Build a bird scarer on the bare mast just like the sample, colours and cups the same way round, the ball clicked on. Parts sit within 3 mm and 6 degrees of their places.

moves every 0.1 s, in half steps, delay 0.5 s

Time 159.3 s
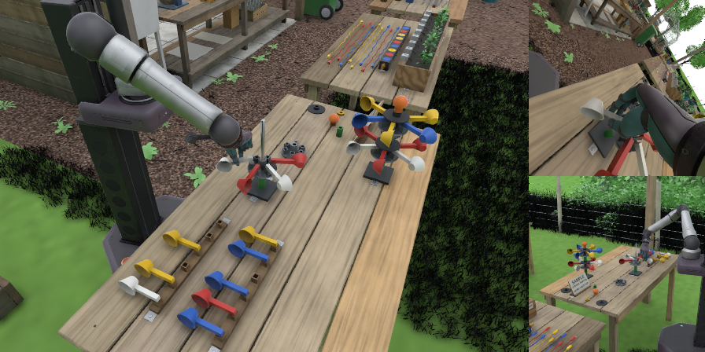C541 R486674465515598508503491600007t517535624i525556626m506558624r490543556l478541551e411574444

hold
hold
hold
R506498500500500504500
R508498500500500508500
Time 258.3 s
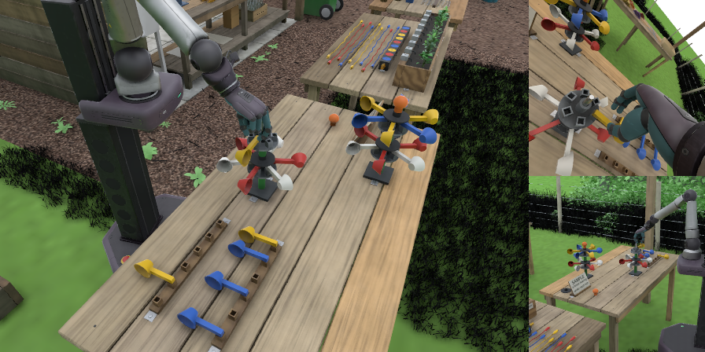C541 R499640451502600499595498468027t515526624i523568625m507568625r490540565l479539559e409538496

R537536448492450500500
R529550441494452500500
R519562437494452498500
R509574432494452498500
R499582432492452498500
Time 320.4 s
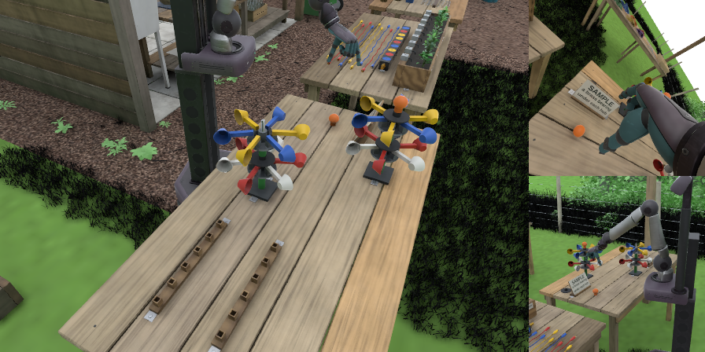C541 R581641574501599484589491456067t515490624i515601625m507543575r490540566l478539559e490537620

R625448448504476498500t500508490i500498498
R629456450506472500500t500504496
R632468452506470500500t499500500
R630484454508466500500t500502500i501496499m500500498r500500499l501500499
R624504458506462500500t500501500i500499500m500500499r500499500l501500500
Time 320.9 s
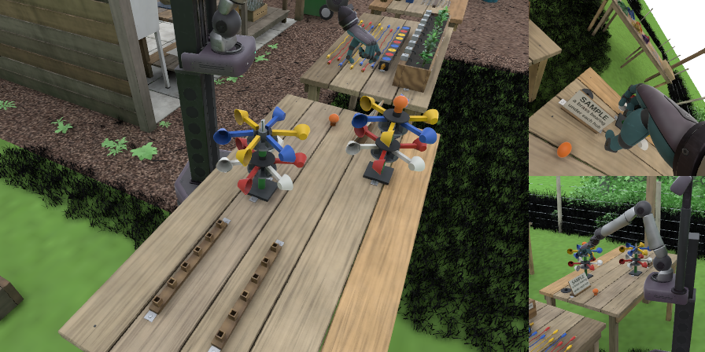C541 R598637563502599485593493464032t516513613i516575609m507543575r490540566l478539559e499541608

R610528463506462500500i500501500r500499500
R594552470506462500500m500500501r500500501l500500501
R573580479508462500500i500501500r500501500
R555604487506462502500
R532624496506464502500
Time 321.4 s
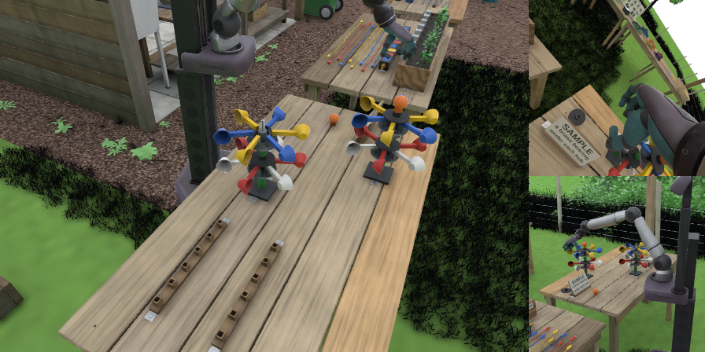C541 R623630555503599489598495481026t516518607i516574607m507544574r490540566l479539559e513554589

R516636503504466502500
R500642508504470502500
R490644510504474502500
R479644513504476502500
R473642515504480502500
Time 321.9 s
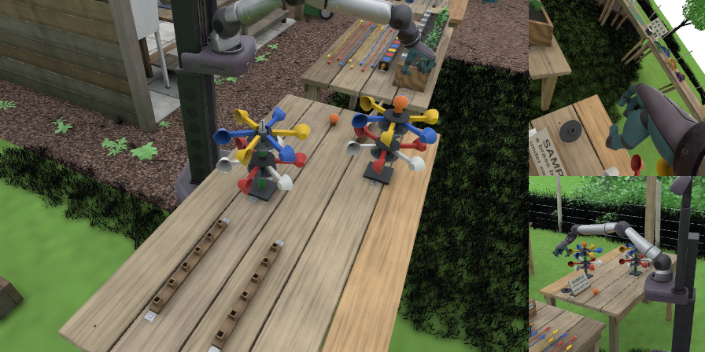C541 R642642549503600495600498509025t516519607i516575607m507543574r490540566l479539560e530580574

R471638517502482502500
R471630515502486502500
R475608513500490500500
R480582509500494500500
R488548505
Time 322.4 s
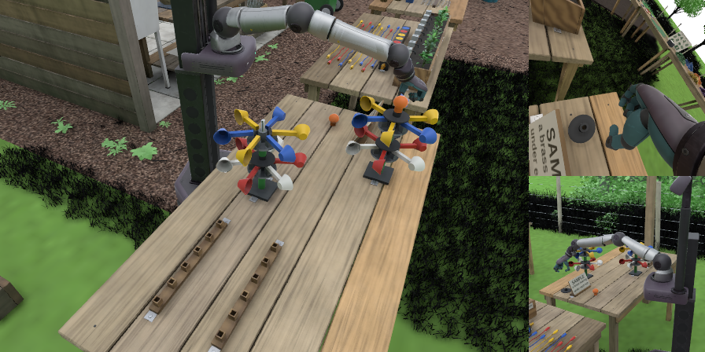C541 R642674551501600499595499531025t516519607i516575607m507544574r490540566l479539560e535600568

hold
R498508502
hold
hold
hold
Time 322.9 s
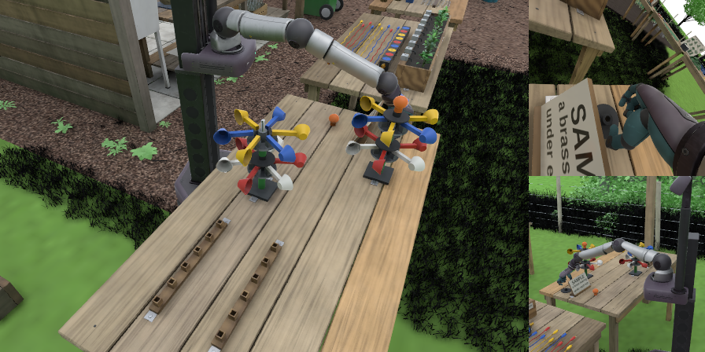C541 R638697553500600500592500539025t516519607i516575607m507544574r490540566l479539560e535612565

hold
hold
R498496502
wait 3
R498508500
R500520498
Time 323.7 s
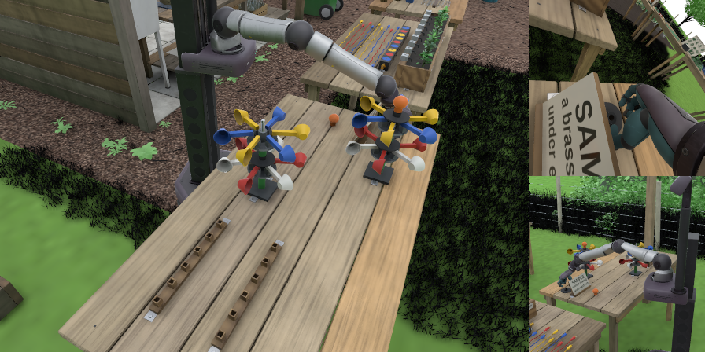C541 R637699553500600500592500539025t516519607i516575607m507544574r490540566l479539560e535614564

R500532498
R500536498t501506500i500494501
R498532500t501512500i501488501
R498524500t501511500i501488500
Ri501494499
Rt501500500i500499499
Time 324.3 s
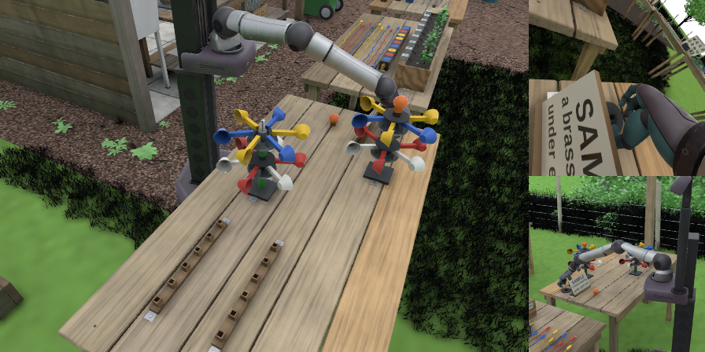C541 R638701553500600500592500539025t516519607i516575607m507544574r490540566l479539560e536615565

Rt500496499i501497498m500500499r500500499l500500499
Rt500498498i501494498m500500497r500500497l501500497
Rt500501498i501494498
R498498504t500503499i500497499m500500497r500500497l501501497
R507492516t500506498i500495499m500500497r500500497l501500497
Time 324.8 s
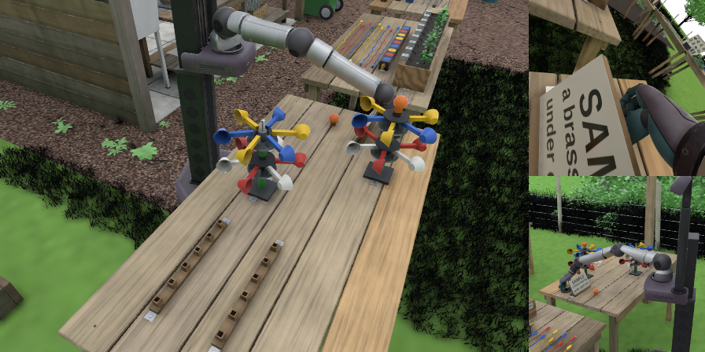C541 R638706553500600500592500539011t517528607i517565608m507543574r490540566l479539560e537620565

R521484531i501494499m500500497r500500497
R530474543t500505498i501493498m500500497r500500497l500500498
R534464548500502500500i501492497m500500497r500500497l500500498
R528448539
R519430527500504500500t499503498m500500497r500501497l500501498
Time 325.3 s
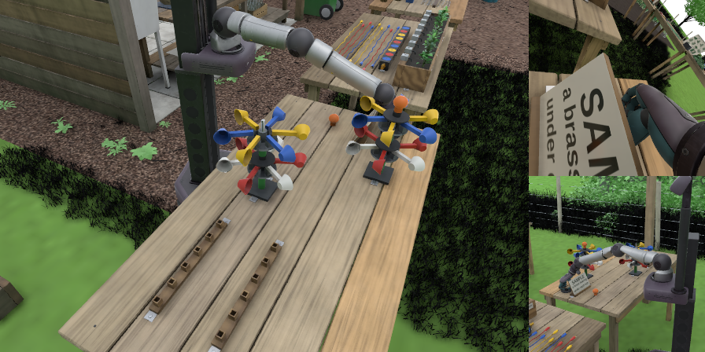C541 R638707553500600500592500539012t517526606i518562607m507544571r490540563l479539556e537620565

R502406504500506500500
R483386485500508500500
R464374464500510500500i502491496m500501498r499501499l500501499
R450374450500510500500
R439378441502510500500
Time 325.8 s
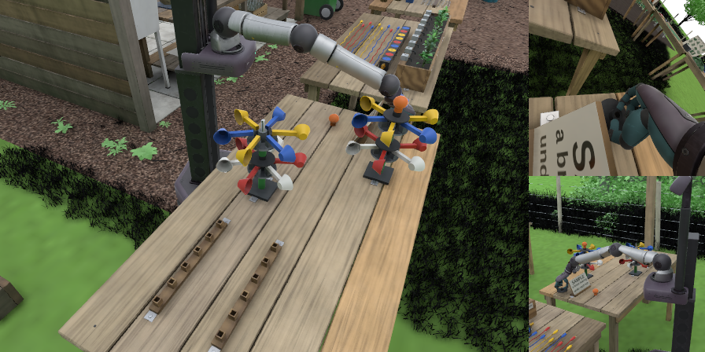C541 R643702561500600500592500539010t518528606i518563609m507544567r490540559l479539553e540618570

R431384435502512500500r500502499l500501500e432410465
R423392432502512500500
R417398430500512500500
R411404428500514500500
R407410425500516502500
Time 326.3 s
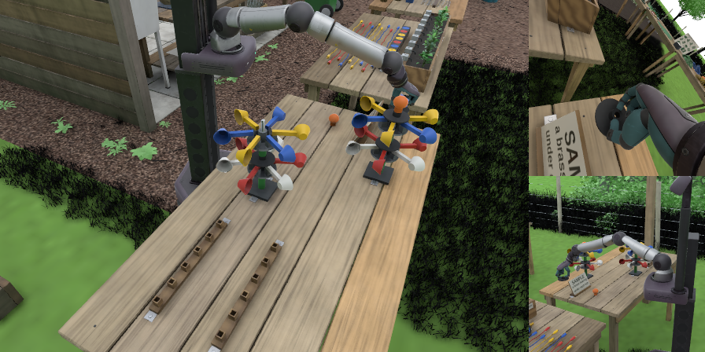C541 R639677556500600500594500533010t518528607i518563609m507545563r490542556l478541551e535599568

R404416423500516502500
R400422423500516500500
R394428423500518500500
R390434423500518500500
R387440425500520502500
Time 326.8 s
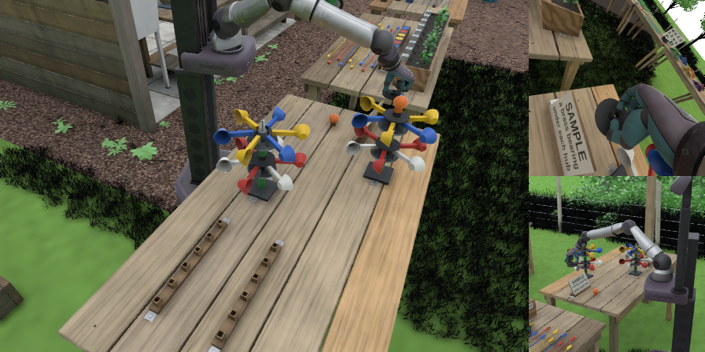C541 R623656542501600500597499524011t518528607i518563609m507545563r490543556l478542551e519581561

R385446424500520502500
R384452422500522500500
R382456422500522500500
R378462422500524500500
R376468424500524502500
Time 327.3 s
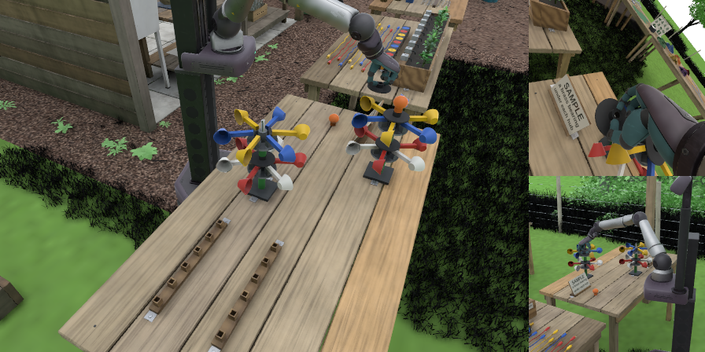C541 R602641525501600500599499512011t518528607i518563609m507545563r490543556l478542551e501567559

R375474426500526500500
R373478426500526500500
R373484426500526500500
R371488426500528500500
R371494426500528502500
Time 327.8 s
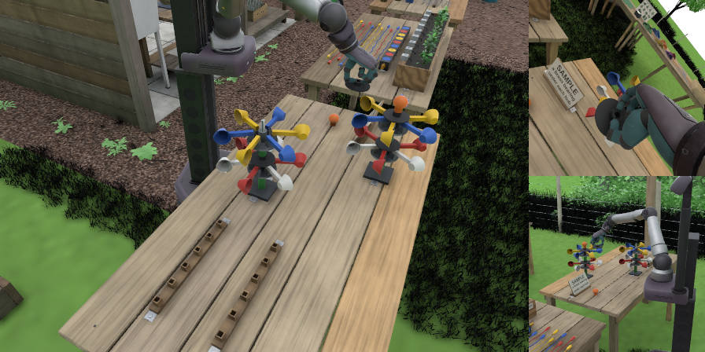C541 R578632509500600500600500496011t518528607i518563609m507545563r490543556l478542551e485558561

R371496428500530502500
R371502428500530502500
R371506428500530500500
R371510428500530500500t498502498
R371516430500530500500
